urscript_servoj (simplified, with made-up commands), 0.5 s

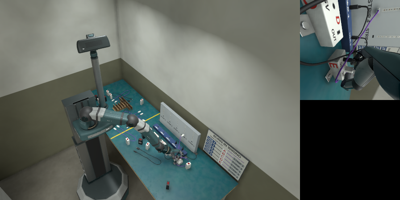R joints -50 90 58 -28 -55, 556 556 38, 71 8 -70, -1 100 10, 18, tips 17 24 106, 17 70 108, 6 43 75. Torso joints 819. Base. Camera 1263 -280 1617, -62 44 -65, 57 82 1
servoj([-0.8681, 1.5683, 1.0191, -0.4934, -0.9567])
rq_move(206)
set_thumb([0.017, 0.024, 0.106])
set_index([0.017, 0.070, 0.108])
set_middle([0.006, 0.043, 0.075])
set_torso([0.819])
set_base([0.000, 0.000, 0.0000])

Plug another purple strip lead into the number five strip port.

servoj([-0.8885, 1.4629, 1.1845, -0.5540, -0.9557])
rq_move(207)
set_thumb([0.017, 0.023, 0.107])
set_middle([0.006, 0.043, 0.074])
set_base([0.000, 0.000, 0.0002])
